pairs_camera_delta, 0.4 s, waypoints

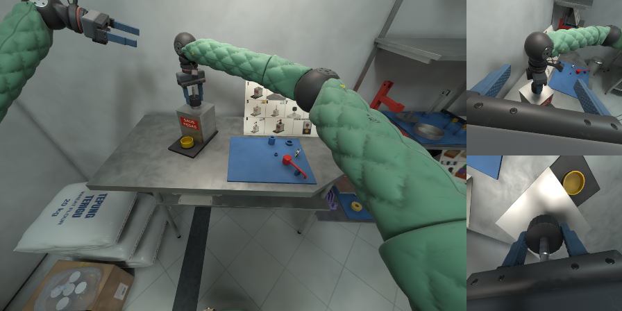R -178 -258 775, 0 74 67, -80 40 -44, 55. L -328 -393 555, 90 4 44, 27 74 -61, 110. Base. Camera 541, 0 -74 -68

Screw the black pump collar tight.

R: position x=+0 y=+1 z=+0 rotation rx=-0.2 ry=+36.9 rz=+33.9 grip=-6 | L: position x=+0 y=+0 z=+0 rotation rx=+0.1 ry=+0.0 rz=+0.0 | base forward=+0 left=+0 turn_left=+0.0
